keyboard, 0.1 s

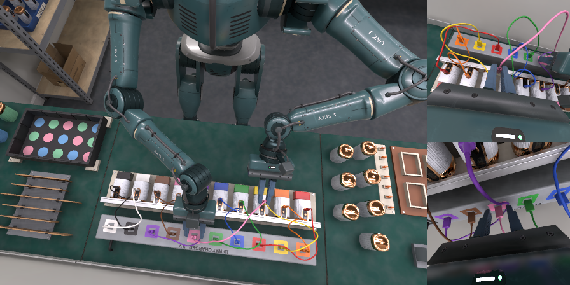R -62 726 -16, -7 80 -60, 99 0 -11, 34. L 135 655 73, -9 62 -78, -99 0 11, 11. Base. Camera 825, -1 94 34, 100 1 0

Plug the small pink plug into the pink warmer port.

R> d1 r14 w9 L> x11
